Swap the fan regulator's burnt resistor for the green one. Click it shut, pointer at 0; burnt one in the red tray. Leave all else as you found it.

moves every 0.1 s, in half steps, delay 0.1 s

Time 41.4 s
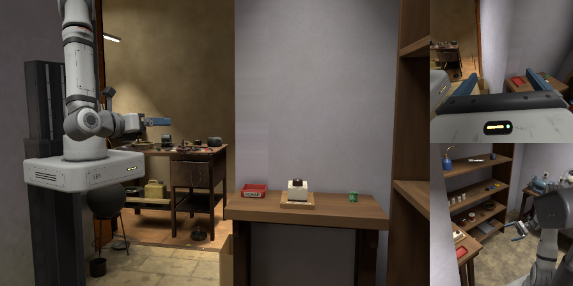C507 R459519508561507579578480441110e408433501

hold
B501500497
B504500488
B507500473
B511500456
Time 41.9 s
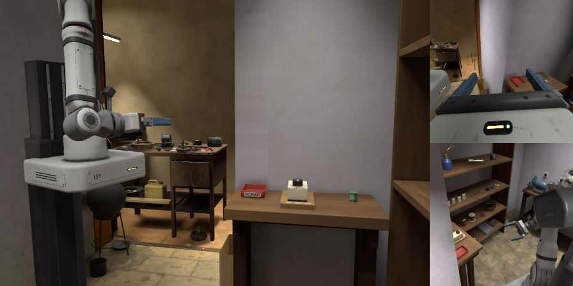C507 R459519506562507578578480440110e408433501

R499500497 B515499441
R499500497 B518498426
B520498414
R497500501 B522496403
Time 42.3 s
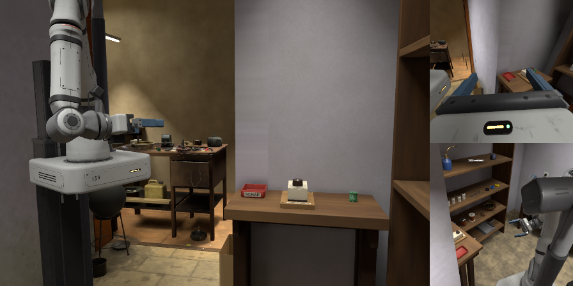C507 R457519495569507572572481433110e405433494

B524494398
B524493396
B524492400
R499498502 B524488409
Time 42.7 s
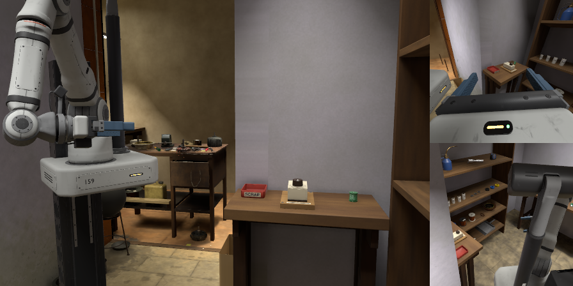C507 R444519470586507550551480416110e396433484

B523487419
B519488426
B520483446
R501502494 B516482459
